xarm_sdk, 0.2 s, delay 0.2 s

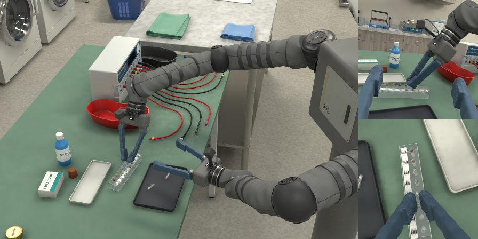R 703 -248 46, 30 40 -86, 80 -60 0, 5. L 584 -123 139, 67 -74 0, -74 -67 0, 110. Camera 819 1003 1130, -19 -78 -60, -97 24 -2
right.set_servo_cartesian([702.6, -248.0, 46.1, 179.9, -30.3, 53.0])
right.set_gripper_position(35)
left.set_servo_cartesian([584.0, -123.4, 139.2, -120.3, -89.7, -107.7])
left.set_gripper_position(754)

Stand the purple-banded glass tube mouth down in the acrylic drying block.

right.set_servo_cartesian([702.6, -248.0, 43.0, 180.0, -30.0, 53.3])
right.set_gripper_position(70)
left.set_servo_cartesian([584.0, -123.4, 139.2, -126.7, -89.8, -101.3])
